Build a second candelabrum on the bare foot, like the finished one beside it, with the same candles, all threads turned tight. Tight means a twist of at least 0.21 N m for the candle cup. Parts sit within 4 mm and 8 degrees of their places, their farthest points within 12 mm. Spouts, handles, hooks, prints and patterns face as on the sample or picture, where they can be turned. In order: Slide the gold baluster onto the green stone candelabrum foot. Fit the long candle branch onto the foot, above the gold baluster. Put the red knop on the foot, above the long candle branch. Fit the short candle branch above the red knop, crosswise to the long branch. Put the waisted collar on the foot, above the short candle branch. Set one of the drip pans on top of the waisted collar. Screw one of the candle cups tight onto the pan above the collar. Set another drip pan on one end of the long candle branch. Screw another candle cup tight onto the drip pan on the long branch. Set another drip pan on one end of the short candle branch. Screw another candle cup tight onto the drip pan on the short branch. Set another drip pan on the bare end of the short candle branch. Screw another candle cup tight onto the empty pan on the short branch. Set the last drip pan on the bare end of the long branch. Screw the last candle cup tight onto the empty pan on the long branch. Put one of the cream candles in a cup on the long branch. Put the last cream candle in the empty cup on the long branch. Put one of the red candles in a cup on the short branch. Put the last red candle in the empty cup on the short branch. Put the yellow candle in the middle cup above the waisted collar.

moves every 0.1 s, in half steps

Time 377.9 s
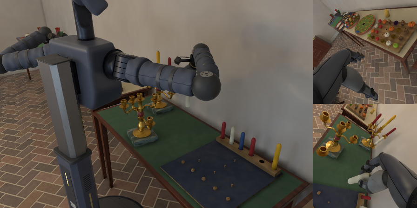C526 R532622536504600496459505591013t515531624i524557625m506561625r490543556l478542551e539579439 L340615641500600500519500402096t515512623i521394624m504394625r487393622l472396602e304591551

R396514520502436506500
R398518516501438504500
R397526512500438503500
R403530509498438501500
R407534508498440501500
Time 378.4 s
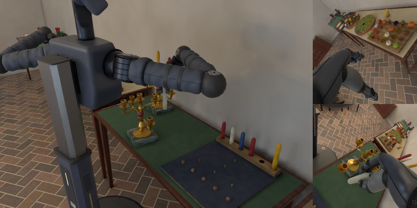C526 R504628540503600499415503552013t515531624i524557625m506561625r490543556l478542551e548585455 L340615641500600500519500402096t515512623i521394624m504394625r487393622l472396602e304591551

R419536506498448501500
R433536505500458500500e517522572
R453532500500470500500
R473524499500482500500
R489514499500492500500
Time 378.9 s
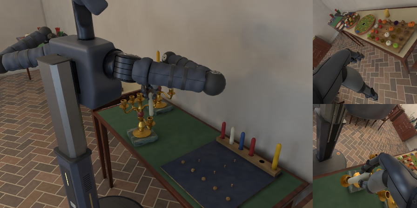C526 R489637541504600499402504520013t515531624i524557625m506561625r490543556l478542551e552591472 L340615642500600500519500402096t515512623i521394624m504394625r487393622l472396602e304591551

R497506500
hold
hold
R497508500501500502500
R495516497
